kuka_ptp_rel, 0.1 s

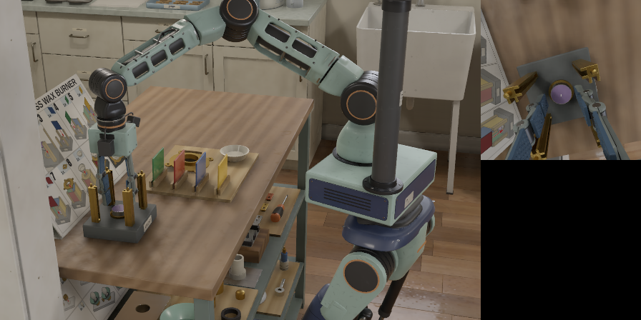R joints -12 58 54 76 -47 69 139, 474 400 83, 0 0 -100, -94 -34 0, 50. Torso joints 400. Base. Camera -626 1504 882, 51 -75 -42, -83 -56 -1

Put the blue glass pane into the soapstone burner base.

PTP_REL {A1 0.38, A2 -1.54, A3 1.27, A4 -1.04, A5 0.96, A6 2.45, A7 -0.65}
